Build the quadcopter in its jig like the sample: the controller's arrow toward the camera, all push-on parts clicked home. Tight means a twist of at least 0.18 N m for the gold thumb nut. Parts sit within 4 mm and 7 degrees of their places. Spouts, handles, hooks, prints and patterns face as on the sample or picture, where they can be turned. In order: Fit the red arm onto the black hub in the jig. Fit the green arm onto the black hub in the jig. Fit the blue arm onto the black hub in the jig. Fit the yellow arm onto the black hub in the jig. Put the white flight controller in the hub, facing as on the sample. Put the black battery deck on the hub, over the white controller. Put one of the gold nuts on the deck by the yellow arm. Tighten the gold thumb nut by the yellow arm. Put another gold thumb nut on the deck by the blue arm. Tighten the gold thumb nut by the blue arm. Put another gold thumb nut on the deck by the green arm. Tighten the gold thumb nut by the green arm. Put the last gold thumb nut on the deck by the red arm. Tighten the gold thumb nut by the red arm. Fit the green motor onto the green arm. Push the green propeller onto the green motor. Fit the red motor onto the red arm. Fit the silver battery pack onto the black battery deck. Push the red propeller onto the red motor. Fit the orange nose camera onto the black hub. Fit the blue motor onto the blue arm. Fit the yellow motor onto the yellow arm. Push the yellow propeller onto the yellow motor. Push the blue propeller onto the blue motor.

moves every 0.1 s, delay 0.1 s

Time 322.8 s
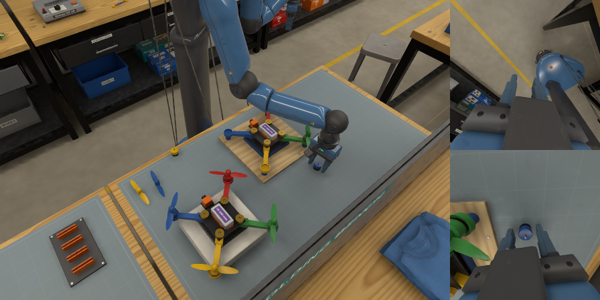C552 R588727413500600500573500431046e518663451 L583705616500600500480500402033e529667562

R500500500500500500460
R500500500500500500460
hold
hold
R500500500500500500469
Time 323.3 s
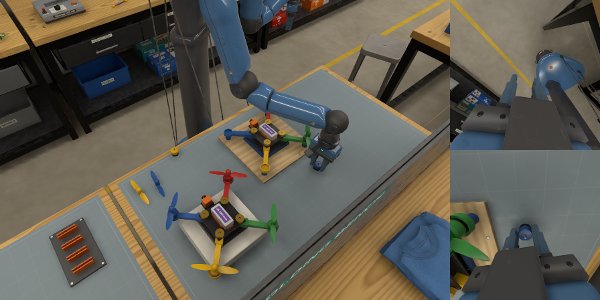C552 R589727413500600500573500431026e518663451 L583705616500600500480500402033e529667562

hold
hold
R500495500
R500488500
R500476500
